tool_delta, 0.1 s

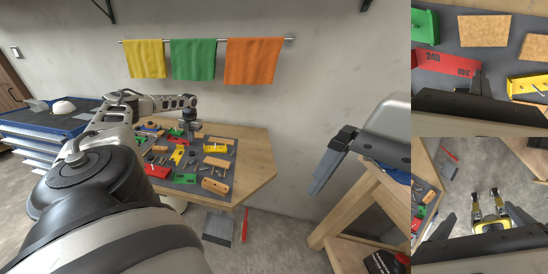R 181 151 68, 0 100 0, 56 0 -83, 110. L -75 402 603, 0 100 -1, 93 0 -38, 0. Base. Head 56 32. Camera 433, 0 54 84, 100 0 0

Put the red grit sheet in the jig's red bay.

L500500485500500500501 B500500500
